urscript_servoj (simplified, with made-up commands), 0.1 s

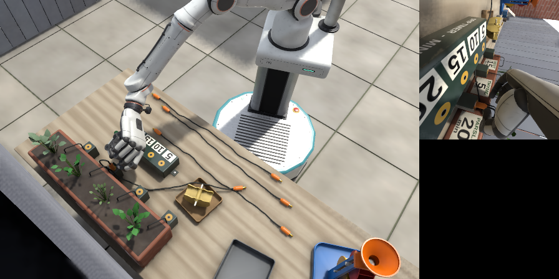R joints 48 66 71 -61 -59 -9, 754 -500 97, 73 -51 -47, 60 80 6, 17, tips 24 40 155, 24 94 156, 9 62 105, -14 58 89, -31 56 81. Torso joints 585. Base. Camera 1199 -40 1086, -53 -13 -83, -26 96 1
servoj([0.8375, 1.1468, 1.2363, -1.0579, -1.0290, -0.1506])
rq_move(224)
set_thumb([0.024, 0.040, 0.155])
set_index([0.024, 0.094, 0.156])
set_middle([0.009, 0.062, 0.105])
set_ring([-0.014, 0.058, 0.089])
set_little([-0.031, 0.056, 0.081])
set_torso([0.585])
set_base([0.000, 0.000, 0.0000])

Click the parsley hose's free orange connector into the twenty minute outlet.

servoj([0.8440, 1.0401, 1.3612, -1.0490, -1.0388, -0.1666])
set_thumb([0.025, 0.039, 0.154])
set_index([0.024, 0.093, 0.156])
set_middle([0.009, 0.063, 0.105])
set_ring([-0.014, 0.058, 0.092])
set_little([-0.031, 0.056, 0.084])
set_base([0.000, 0.000, -0.0001])
